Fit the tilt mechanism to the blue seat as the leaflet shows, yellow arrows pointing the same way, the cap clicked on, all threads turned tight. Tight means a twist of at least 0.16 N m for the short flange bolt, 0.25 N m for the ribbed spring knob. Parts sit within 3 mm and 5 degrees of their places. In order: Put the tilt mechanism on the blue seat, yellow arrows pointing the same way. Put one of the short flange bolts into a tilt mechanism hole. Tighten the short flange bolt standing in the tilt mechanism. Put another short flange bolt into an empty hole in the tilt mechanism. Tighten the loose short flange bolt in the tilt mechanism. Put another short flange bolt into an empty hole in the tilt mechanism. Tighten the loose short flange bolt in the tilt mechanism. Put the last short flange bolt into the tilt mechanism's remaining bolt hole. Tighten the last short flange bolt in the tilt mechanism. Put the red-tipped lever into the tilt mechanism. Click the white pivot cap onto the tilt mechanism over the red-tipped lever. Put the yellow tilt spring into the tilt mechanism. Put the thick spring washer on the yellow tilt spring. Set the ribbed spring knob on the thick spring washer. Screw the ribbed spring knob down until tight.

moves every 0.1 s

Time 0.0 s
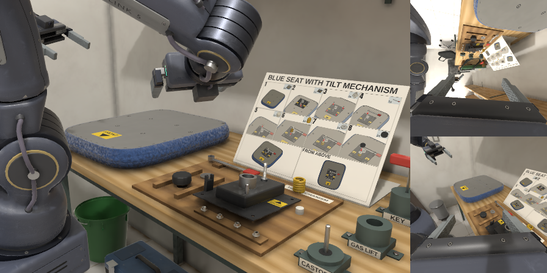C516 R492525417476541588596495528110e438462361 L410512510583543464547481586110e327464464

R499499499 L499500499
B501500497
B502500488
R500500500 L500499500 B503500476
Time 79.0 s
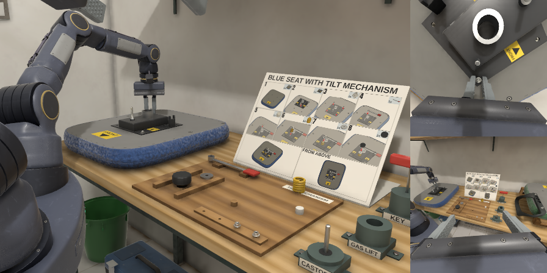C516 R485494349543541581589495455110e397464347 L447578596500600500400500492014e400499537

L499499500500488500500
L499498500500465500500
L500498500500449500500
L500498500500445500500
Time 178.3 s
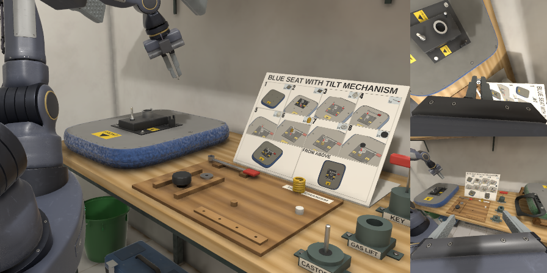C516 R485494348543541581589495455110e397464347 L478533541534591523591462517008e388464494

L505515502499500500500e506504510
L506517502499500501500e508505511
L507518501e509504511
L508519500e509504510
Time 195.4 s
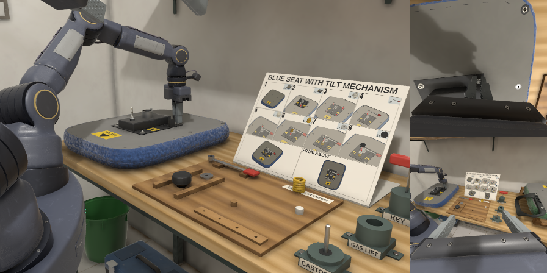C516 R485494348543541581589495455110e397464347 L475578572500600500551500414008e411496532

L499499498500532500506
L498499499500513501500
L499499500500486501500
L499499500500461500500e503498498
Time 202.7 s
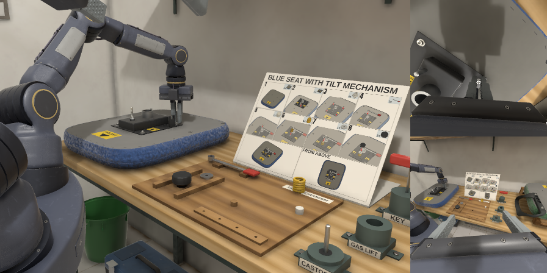C516 R486494348543541581589495455110e397464347 L474578572500600500598500480008e413493530

L500499498500550500500
L500499498500549500500
L500499498500549501500
L499499498500547501510e495507506
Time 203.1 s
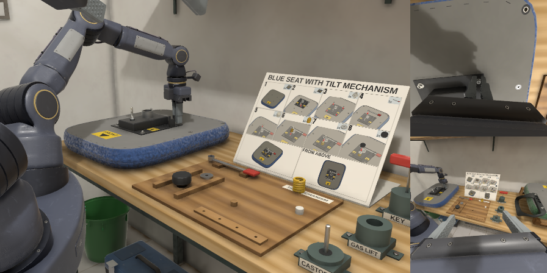C516 R485494348543541581589495455110e397464347 L475578572500600500551500414008e412496532

L499499498500533500506
L498499499500514500500
L498499500500485501500
L499499500500461500500
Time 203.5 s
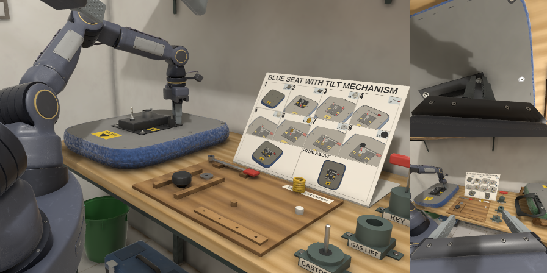C516 R485494348543541581589495455110e397464347 L474578572500600500542500409014e411497533

L499499500500450500500
L498499501500449500500e504495496
L498499501500449500500
L497499500500448500500
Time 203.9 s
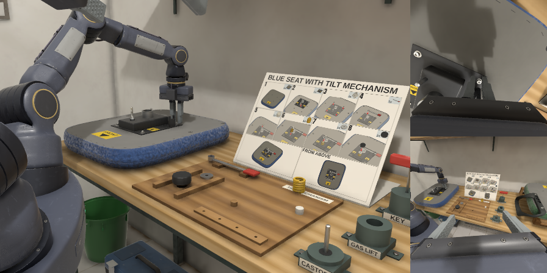C516 R485494348543541581589495455110e397464347 L474578572500600500596500471014e413494531

L498499499501448500500
L497499499501448500486e503495495
L497499499500448500500
L498499499500452500500
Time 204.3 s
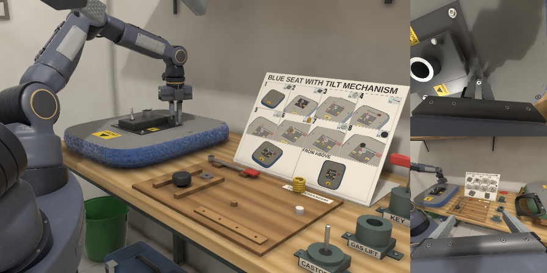C516 R485494348543541581589495455110e397464347 L473578572500600500589500546008e415492529

L499498499500470500500
L499499499500493500500
L499499500500520500500
L500499500500541500500
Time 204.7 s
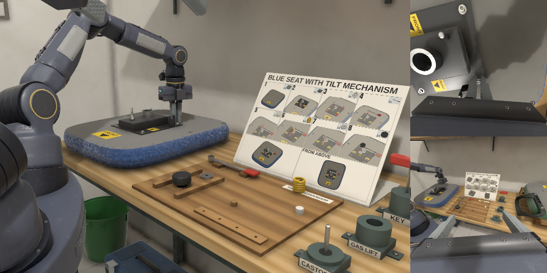C516 R486494348543541581589495455110e397464347 L473578572500600500590500543007e415491528

L500499500500550500500e493506507
L501499499500552500500
L501499499500551500500
L500499499500551500500
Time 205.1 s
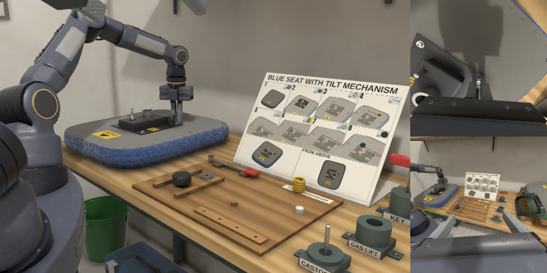C516 R485494348543541581589495455110e397464347 L474578572500600500597500477007e413493531

L500499498500552500500
L500499498500551500500e494508507
L499499498499551500500
L499499498500548500510
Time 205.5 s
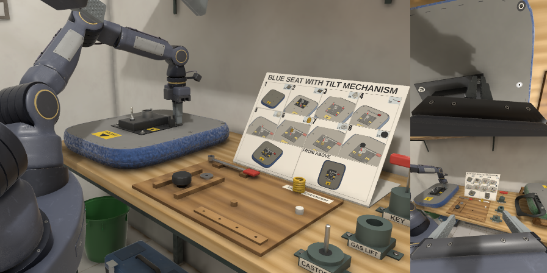C516 R485494348543541581589495455110e397464347 L475578572500600500545500411007e411496533

L499499498500530501507
L498499499500510501500
hold
hold
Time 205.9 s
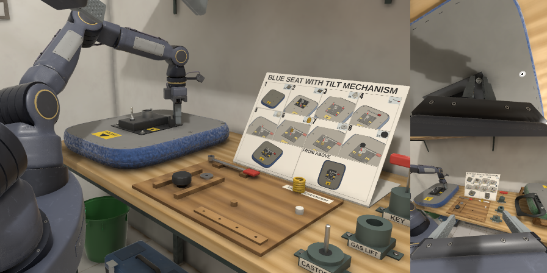C516 R485494348543541581589495455110e397464347 L474578572499600500529500404014e410497534

hold
hold
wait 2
L499499500500479500500
L499499501500457500500
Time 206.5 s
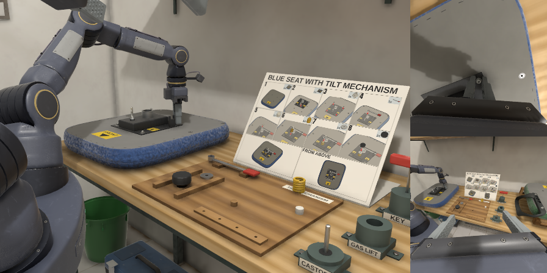C516 R485494348543541581589495455110e397464347 L475578572499600500541500409014e411496533

L498498501500449500500e503495496
L498499501501449500500
L498499500501449500500
L498499500500448500500
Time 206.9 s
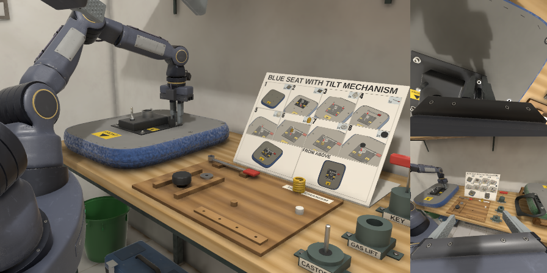C516 R485494348543541581589495455110e397464347 L474578572499600500592501462014e413494531

L497499500500448499500e503495496
L497499500500448499486
L497499498500448500500
L498499498500453500500
